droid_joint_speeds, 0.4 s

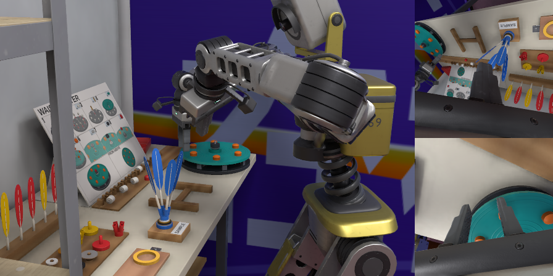R joints 61 96 -73 115 -93 78 6, 315 -442 89, 0 0 -100, 24 -97 0, 39. L joints 128 63 -105 132 -54 59 -164, 310 100 291, 6 -57 -82, 77 55 -33, 0. Torso joints 394. Base. Camera 416 1164 582, -10 -95 -28, -99 11 1

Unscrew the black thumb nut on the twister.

[0.15, 0.31, -0.19, 0.09, 0.08, -0.07, 1.62, 0.62, 0.00, 0.00, 0.00, 0.00, 0.00, 0.00, 0.00, 1.00, 0.000, 0.000, 0.000, 0.000]
